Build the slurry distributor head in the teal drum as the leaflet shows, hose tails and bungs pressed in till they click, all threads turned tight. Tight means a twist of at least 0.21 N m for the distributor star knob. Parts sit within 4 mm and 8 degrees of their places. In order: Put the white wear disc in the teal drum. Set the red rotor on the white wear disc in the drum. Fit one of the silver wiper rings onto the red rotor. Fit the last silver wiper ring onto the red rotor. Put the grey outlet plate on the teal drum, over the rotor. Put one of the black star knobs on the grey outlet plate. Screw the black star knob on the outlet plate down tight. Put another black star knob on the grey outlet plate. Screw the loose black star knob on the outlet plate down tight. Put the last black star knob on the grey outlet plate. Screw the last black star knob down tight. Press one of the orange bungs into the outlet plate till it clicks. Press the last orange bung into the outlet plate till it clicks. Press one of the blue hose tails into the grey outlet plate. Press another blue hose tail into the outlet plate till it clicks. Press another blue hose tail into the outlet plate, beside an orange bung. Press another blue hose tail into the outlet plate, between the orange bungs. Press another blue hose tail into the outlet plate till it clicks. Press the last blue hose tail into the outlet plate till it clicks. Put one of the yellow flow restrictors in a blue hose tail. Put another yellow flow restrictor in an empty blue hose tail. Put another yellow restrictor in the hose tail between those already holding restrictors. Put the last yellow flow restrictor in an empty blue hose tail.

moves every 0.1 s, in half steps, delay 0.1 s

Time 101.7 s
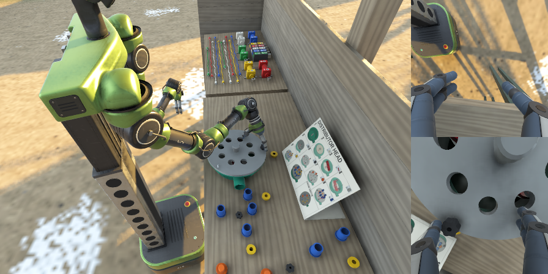C546 R556736464500600499432501573126t500424645i512574647m488574647e485681414 L442739555500600500495500600079t500549645i512453647m488452647e407699460

Rt500511504
R495502503t500507503i500497500m500497500
R505502495502490502500t500503501i500488500m500488500
R519502486502476502500t500501501
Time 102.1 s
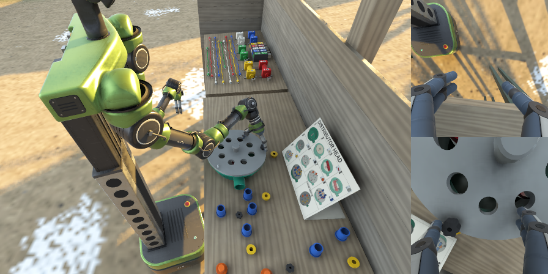C546 R556737464500600499432501573126t500424645i512572647m488572647e485681414 L441739555500600500495500600079t500549645i512453647m488452647e407699460

R532502476502452500500i500490499m500489499
R542502468502432500500i500490499m500490499
R543500464502420498500i500489500m500489500
R538498465502414498500i500488500m500488500
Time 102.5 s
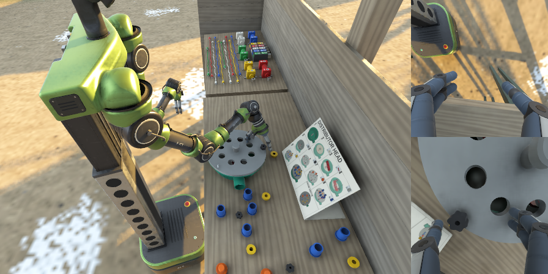C546 R560737461499600500415499553115t500425646i512558647m488557646e485683411 L441740555500600499495501600079t500549645i512453647m488452647e407699460

R529496471502412498500i500488500m500487500
R521498480500412498500i500488500m500488500
R513498486500426498500i500488500m500488500
R506498493501442496500i500488500m500488500
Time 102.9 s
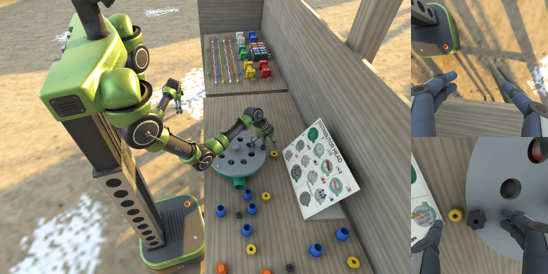C546 R565737457499600501400498507101t500425646i512544647m488543646e483687403 L441739555500600500495500600079t500549645i512453647m488452647e407699460

R501498496500466498500t500504501i500498500m500498500
R498498498500482498500t500520504i500490499m500490499
Rt500506499i500495500m500496500
Rt500507498
